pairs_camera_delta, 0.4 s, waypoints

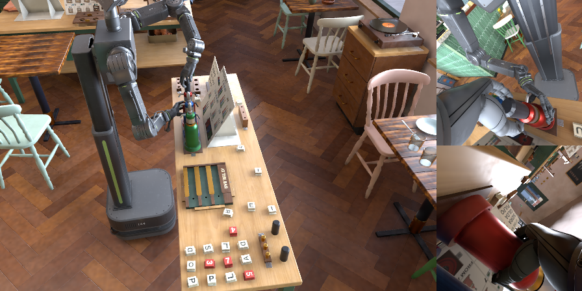R -165 -206 2045, 99 -8 8, -11 -66 74, 65, tips 13 1 105, 17 78 105, 3 79 106, -11 79 102, -23 79 90. L -167 -342 1926, 8 64 76, 57 -66 49, 46, tips 13 -10 104, 20 -68 105, 5 -69 105, -8 -34 55, -18 -33 49. Base. Camera 1312, -1 -75 -66

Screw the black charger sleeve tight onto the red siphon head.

R: position x=+0 y=+0 z=+0 rotation rx=-0.4 ry=-0.5 rz=-0.4 grip=-15 thumb thumb_x=+1 thumb_y=+24 thumb_z=-1 index index_x=-1 index_y=-14 index_z=+0 middle middle_x=+0 middle_y=-7 middle_z=+0 ring ring_x=+1 ring_y=-5 ring_z=+1 little little_x=+0 little_y=-2 little_z=+1 | L: position x=-1 y=-1 z=-2 rotation rx=+13.4 ry=-42.8 rz=-40.5 grip=+1 index index_x=+0 index_y=+0 index_z=+0 middle middle_x=+0 middle_y=+0 middle_z=+0 ring ring_x=+0 ring_y=+0 ring_z=-1 little little_x=+0 little_y=+0 little_z=+1 | base forward=+0 left=+0 turn_left=+0.0
